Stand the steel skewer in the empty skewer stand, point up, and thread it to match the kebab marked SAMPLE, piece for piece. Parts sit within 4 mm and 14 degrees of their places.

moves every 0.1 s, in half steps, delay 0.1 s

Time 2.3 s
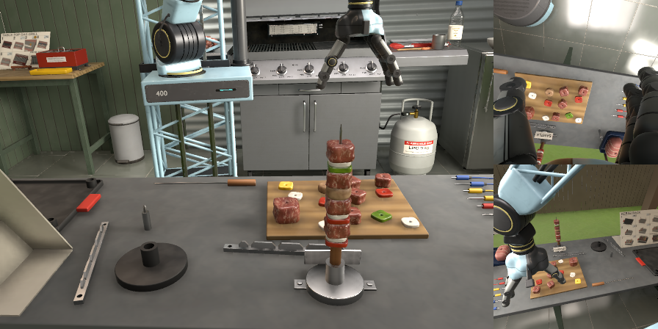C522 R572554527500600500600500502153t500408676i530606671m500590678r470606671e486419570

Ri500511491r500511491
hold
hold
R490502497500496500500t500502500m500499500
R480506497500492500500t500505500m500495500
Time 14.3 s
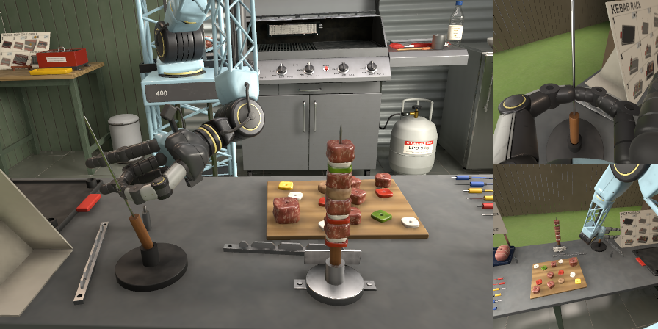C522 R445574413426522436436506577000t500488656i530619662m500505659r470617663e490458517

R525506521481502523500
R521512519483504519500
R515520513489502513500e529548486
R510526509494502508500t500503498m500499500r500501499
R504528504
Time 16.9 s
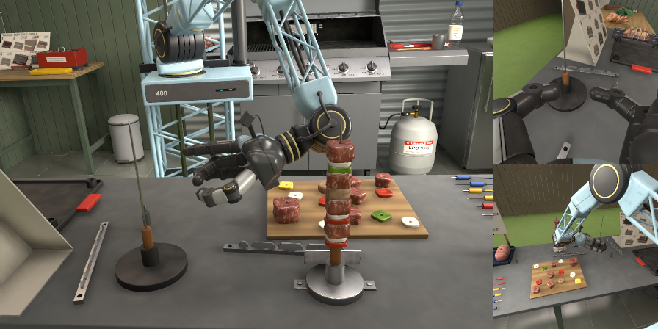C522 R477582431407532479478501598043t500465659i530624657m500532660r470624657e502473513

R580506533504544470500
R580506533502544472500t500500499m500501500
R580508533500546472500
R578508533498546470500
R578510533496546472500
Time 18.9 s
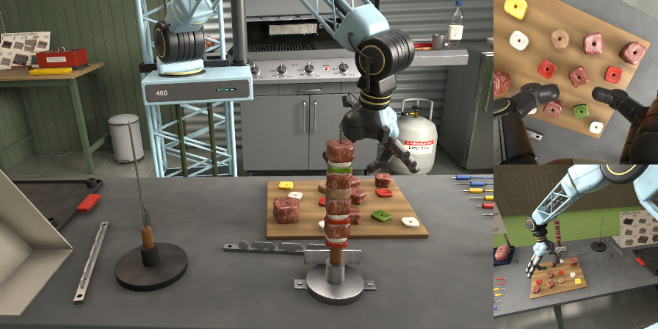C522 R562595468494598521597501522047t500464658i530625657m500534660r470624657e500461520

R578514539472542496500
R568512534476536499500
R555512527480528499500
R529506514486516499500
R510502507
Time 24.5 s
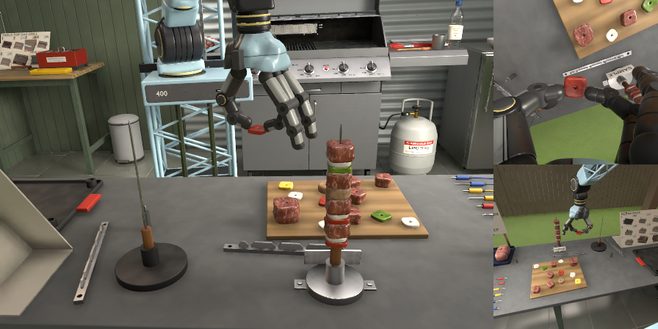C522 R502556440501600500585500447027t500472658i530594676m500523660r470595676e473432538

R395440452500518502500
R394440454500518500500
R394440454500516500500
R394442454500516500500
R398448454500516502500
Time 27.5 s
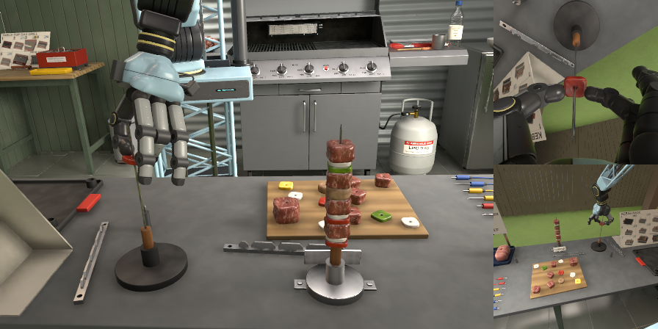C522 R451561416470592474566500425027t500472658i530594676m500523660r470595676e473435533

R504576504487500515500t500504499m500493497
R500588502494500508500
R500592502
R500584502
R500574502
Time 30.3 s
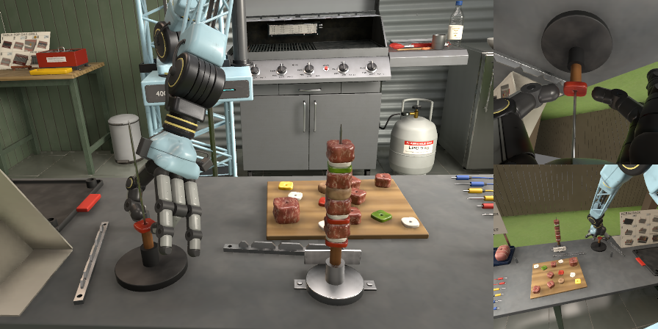C522 R451592417462586466566500425047t500464658i530614665m500534660r470615665e491453523

R548496537504508496500i500506495
R565498550506512492500r500508493
R579498559507514490500i500502499r500505496
R594496564509516490500r500505496e534484538
R606496564509516490500
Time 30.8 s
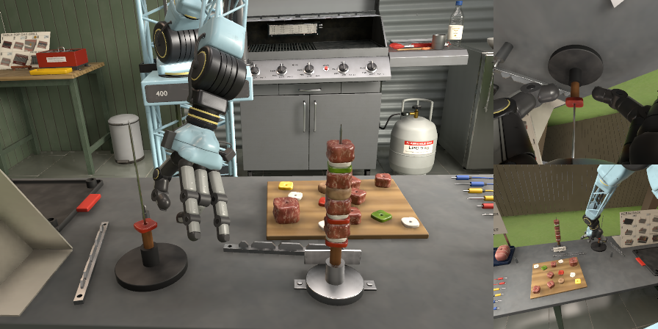C522 R464592427464589472560499420047t500464658i530624657m500534661r470623659e496449529

R615500563511518489500
R615502557511518487500
R619502551509518486500r500502498
R626502543507518486500
R628502537507518486500
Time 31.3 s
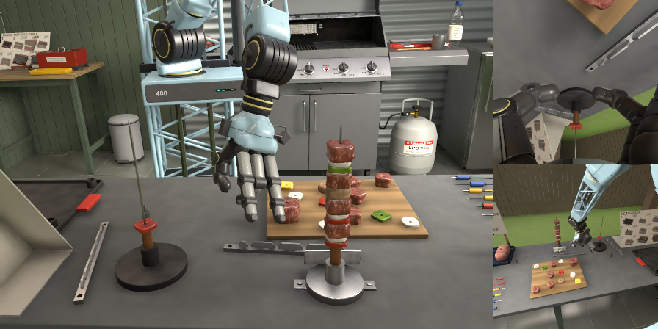C522 R493592443470594483547500412047t500464658i530625657m500534661r470623659e504447537

R627504529509518486500
R627506521509518486500r500503497
R630508512507518484500
R630510506505518484500e535536492
R628510497505518484500
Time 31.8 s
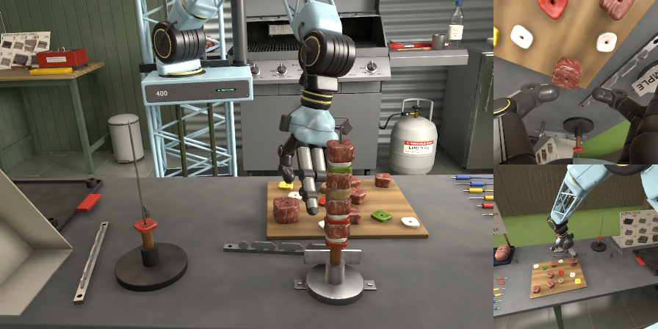C522 R527594450479597493532500405047t500464658i530625657m500534661r470623659e512451539

R631510492503516484500
R627510481503516484500
R624510475503518484500
R616512469503518484500
R602512468501514486500
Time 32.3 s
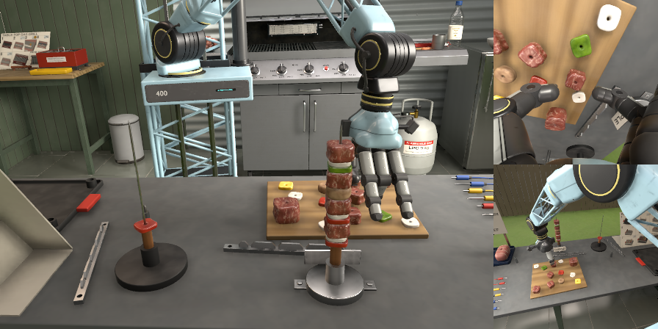C522 R561596448490600499517501401047t500464658i530625657m500534661r470622659e521465534

R582510467501512488500
R564508470499510490500
R543506476498508492500
R521500489
hold
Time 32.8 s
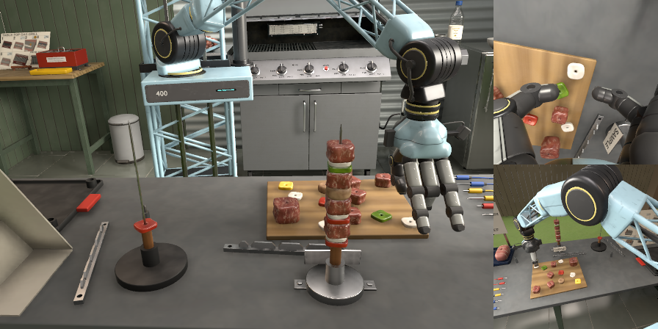C522 R582599441498600500506501400047t500464658i530625657m500534661r470622659e526479528

hold
R498500498500500498500
hold
hold
R500530504500502500500
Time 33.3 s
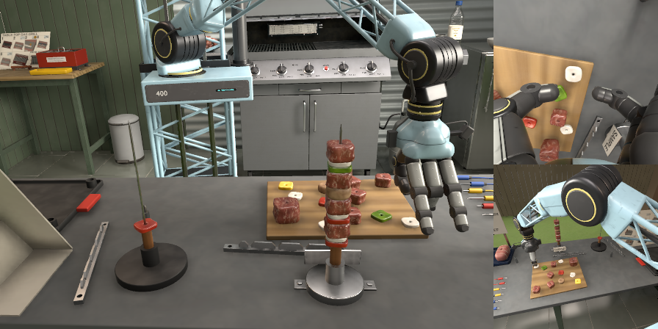C522 R582599440500600500506500400047t500464658i530625657m500534661r470622659e526479528

R500558506500504500500
R500568504
R502548500
R500532500
R500520500
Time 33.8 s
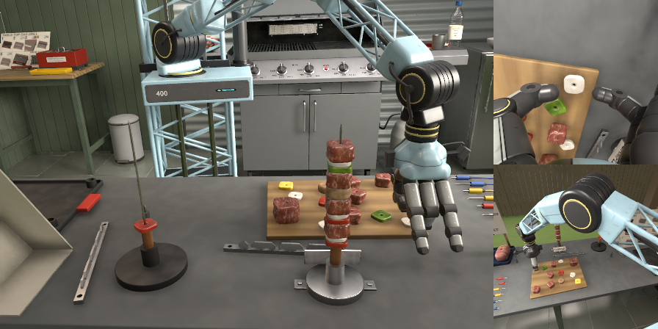C522 R583610441500600501504501400047t500464658i530625657m500534661r470622659e528485526

hold
R498502502
hold
R500500500
Rt500501500m500499500r500502498
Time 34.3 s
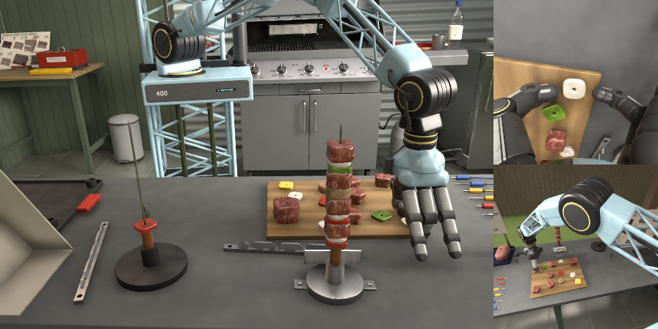C522 R583613441500600500504500400047t500464658i530625657m500534661r470622659e528486525

Rt500504500m500496500
hold
Rm500495500
Rt500504500m500495500
Rt500506500m500495500
Rm500495500
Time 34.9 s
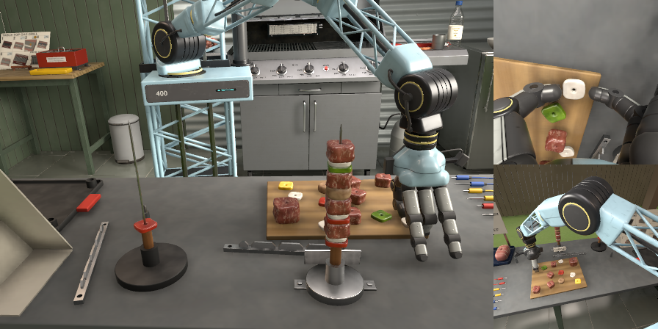C522 R583613441500600500504500400038t500468658i530625657m500528660r470621660e528486525

Rm500495500
Rt500503500m500495500
Rt500499499m500499499
Rt500500499i500499501m500496498r500502498
Rt500501498i500495504m500495497r500498502
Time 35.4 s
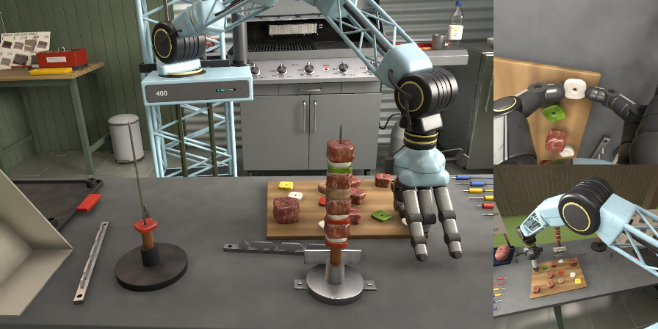C522 R583613441500600500504500400028t500472659i530625657m500523661r470621660e528486525

Rt500503499i500492506m500495498r500496503
R500490500i500493506r500495504
R498480502i500492506r500496503
R492462504t500504499i500492506m500495499r500494504e499472514
R479450509i500493505r500493505
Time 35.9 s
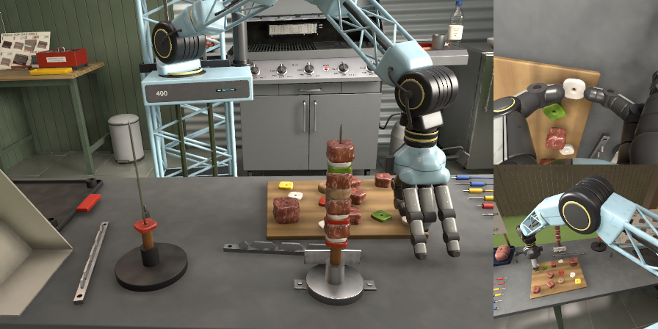C522 R583611441500600500504500400027t500472658i530616664m500522659r470616664e527485526

R459440516500496500500t500505498i500492505m500494498r500492505
R437436522500492500500r500492505
R412432527500486500500i500494503r500493504
R398430528500484500500i500494503r500493504
R386430523500482502500i500494503
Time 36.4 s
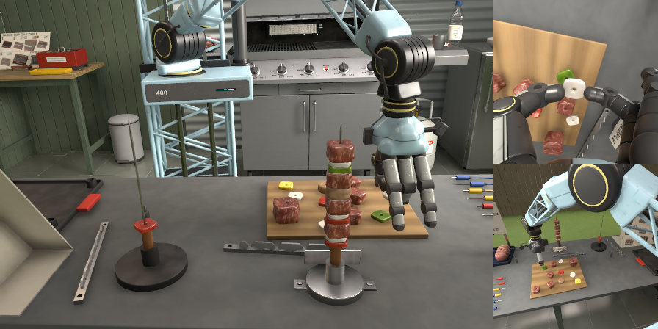C522 R570596445501600500510500400026t500472658i530604672m500522660r470605672e520466532

R381432517502482502500i500494503r500496502
R379434513502482502500
R378434505502482502500i500496502r500497501
R378436499502482502500
R378436493502484502500r500497501e431450518
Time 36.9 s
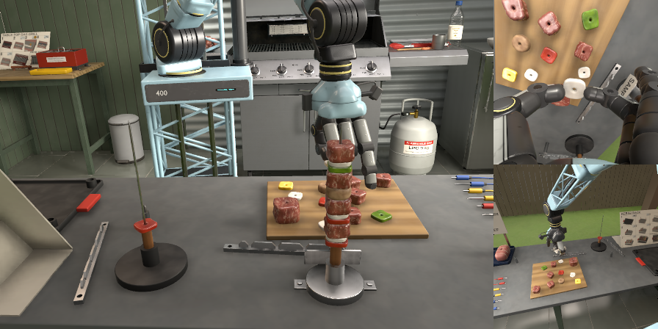C522 R540579450501600499525499403026t500472658i530597676m500522660r470598675e501444538

R377438487502484502500e433456516
R379436481502482500500e433462512
R379438475500482500500
R380440469500482502500
R382440463502484502500
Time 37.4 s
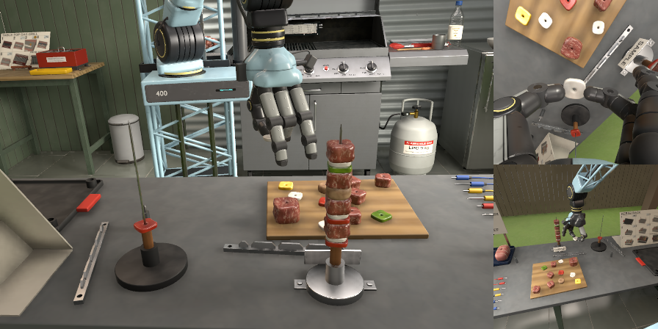C522 R508563446501600500540499409026t500472658i530595676m500522660r470595676e482432542

R382442457502484502500
R385446451500482500500
R385446447500482500500
R387450439500484500500
R392458436500484502500
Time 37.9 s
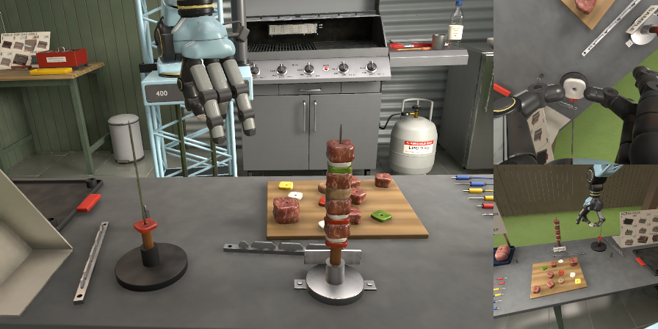C522 R478548435501600500555500416026t500472658i530595676m500522660r470595676e467429539

R404468436500484502500
R417476441500486500500
R433488450500490500500
R448496461500494500500
R473498478498496502500
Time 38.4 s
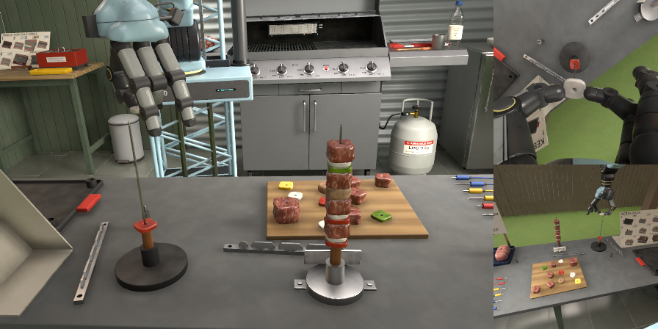C522 R454540419500600501565500424026t500472658i530595676m500522660r470595676e457435529

R490500491
hold
hold
R502506500
R506512500
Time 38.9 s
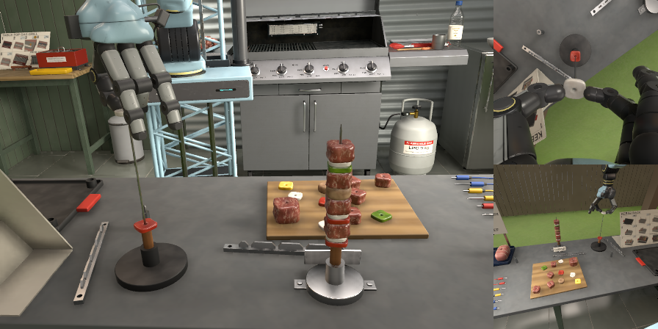C522 R451540416500600500566500425026t500472658i530595676m500522660r470595676e455436527

R506522500
R502526500e510506495
R500534500494500508500
R502540502485500517500
R504546502479500525500
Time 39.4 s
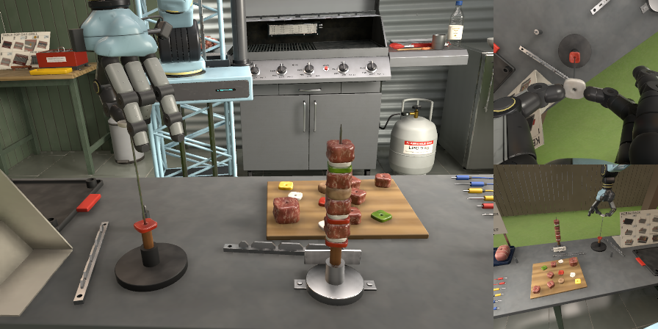C522 R451546416498600499566500425026t500472658i530595676m500522660r470595676e458437526

R502546504476500527500
R502548502476500527500
R502548502474500529500
R502550502474500529500
R504552504476500527500
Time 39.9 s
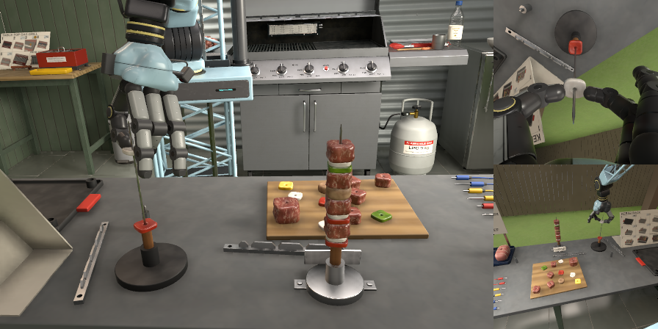C522 R451558416476595479566500425026t500473658i530595676m500522660r470595676e471436532

R502560502481500523500
R500572500487500517500
R498586500
R496590500
R498582500498498502500
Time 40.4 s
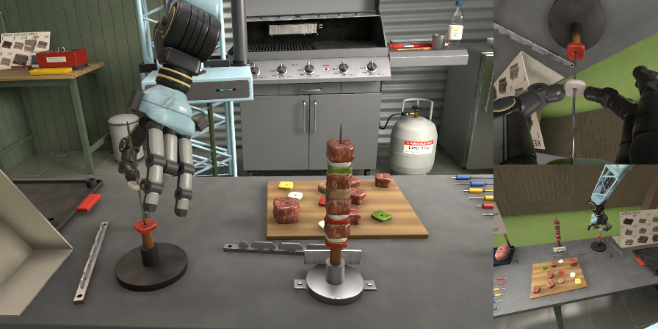C522 R451574416462586467566500425026t500473658i530595676m500522660r470595676e488443530

R500570500
R500554500
R496538500
R498520500
hold
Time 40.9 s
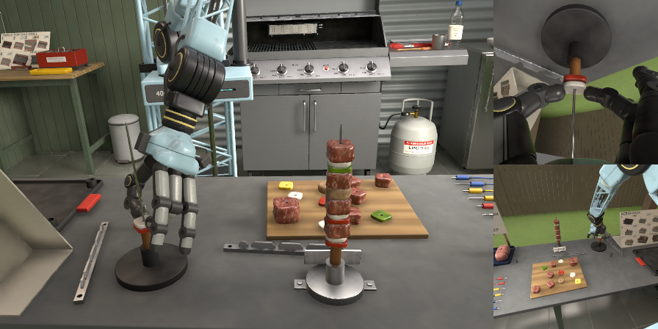C522 R451590416461586466566500425026t500473658i530595676m500522660r470595676e493453523

hold
R498508500t500503499m500495499r500499500
Rt500501500m500498500r500499500
Rt500499500m500500501r500501500
Rm500501500r500501500
Rt500499500m500502500
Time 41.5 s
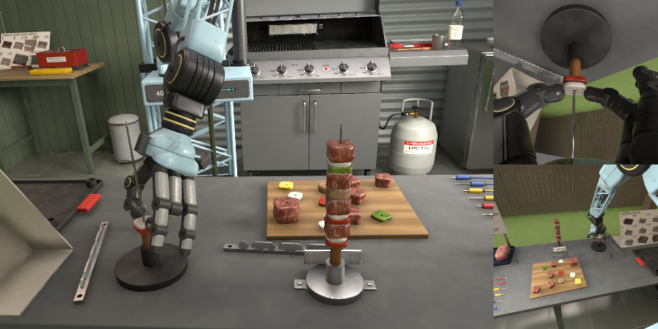C522 R451591416461586466567500425027t500472657i530595676m500522659r470596676e493453523

Rt500499500
Rt500497500m500503500
Rt500492501i500510495m500508500r500509495
Rt500488503i500517491m500513501r500517491
Rt500492503i500521487m500509502r500520488
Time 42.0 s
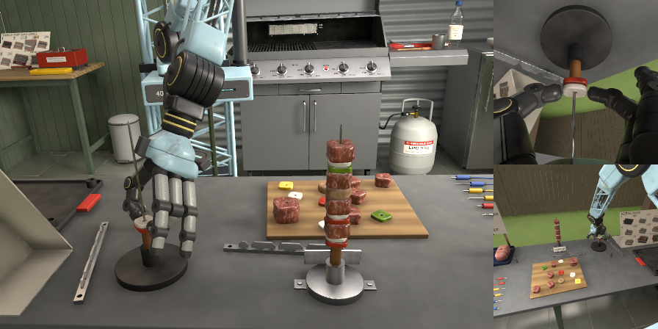C522 R451591416461586466567500425040t500466658i530601674m500529660r470600674e493453523

Rt500498501i500517487r500516489
Ri500512490m500500501r500512491
R502500502500500498500r500508493
R517498513502498496500i500504496r500505496
R537496526504496496500i500502498
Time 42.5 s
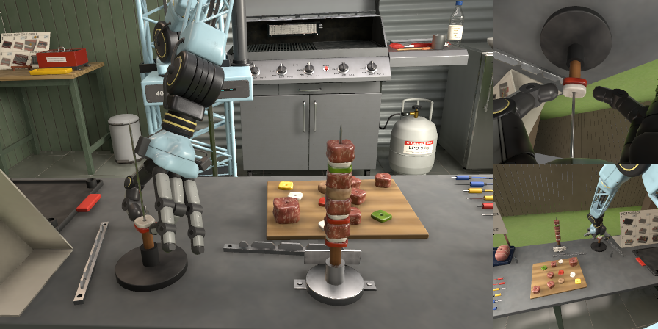C522 R451592416462586466567500425050t500462659i530623659m500535661r470622659e493453523

R558494537506494494500
R574498542506492492500
R587500549509490490500
R603502554511490489500i500501500
R613504557513490489500e508480529
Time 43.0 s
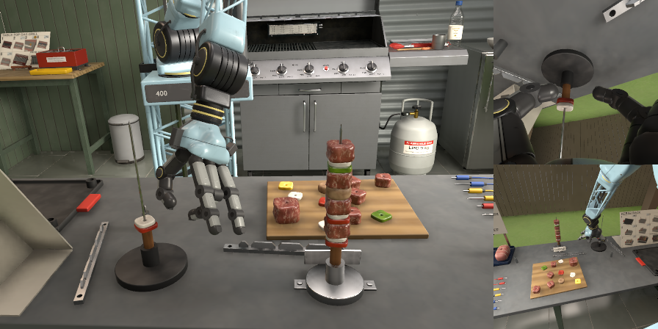C522 R472591428471591469572500431050t500462659i530625657m500535661r470624657e494446531

R613506557513488489500e509484525
R615506557515488489500e505486520
R613506555515488489500
R613508553515488489500
R615508553515488489500
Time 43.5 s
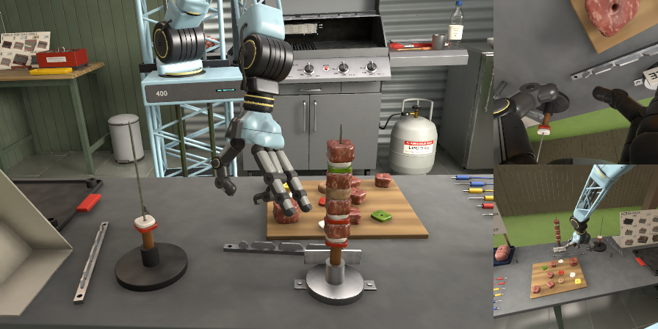C522 R499593442481595476579500438050t500462659i530625657m500535661r470624657e496443536

R617508553515488489500
R617508553515488489500
R615510553515488489500
R615510551515490489500
R613510551515490491500
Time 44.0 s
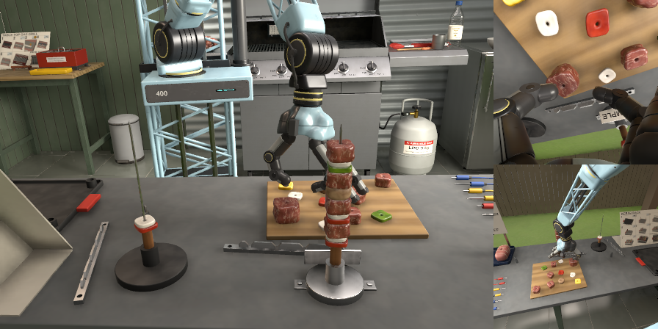C522 R529596456491599487585500447050t500462659i530625657m500535661r470624657e499443537

R611510549515488491500
R602508544513490491500
R586508537510492493500
R568506530510494495500
R553504521508494494500
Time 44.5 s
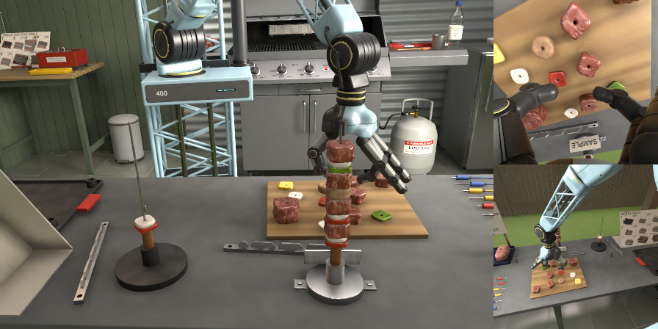C522 R556598468498600497589501455050t500462659i530625657m500535661r470624657e505448536

R529502512e508508496
Re506502500
hold
hold
hold
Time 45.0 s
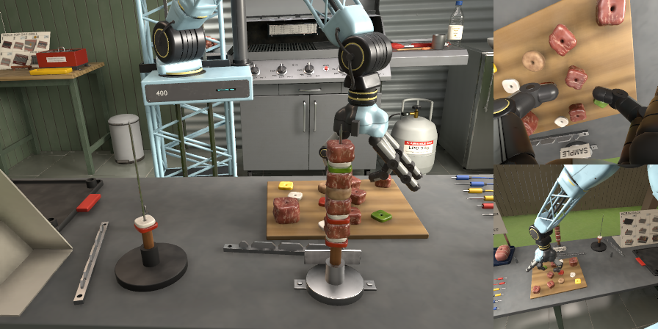C522 R561599470500600500590500456050t500462659i530625657m500535661r470624657e507450535

hold
R500526498500494500500
R500550496500488500500
R502560496500490500500
R502548500
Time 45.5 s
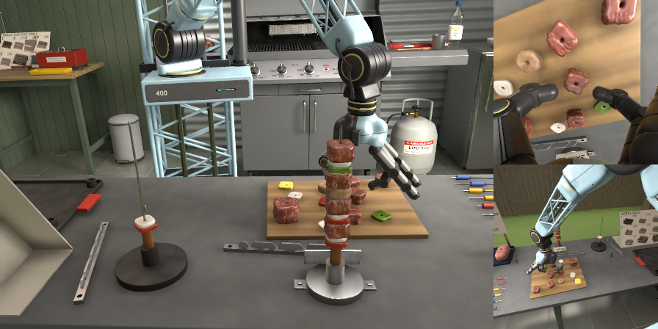C522 R561607469499600500592501462050t500462659i530625657m500535661r470624657e509455532

R500532502
R500522500
hold
hold
hold
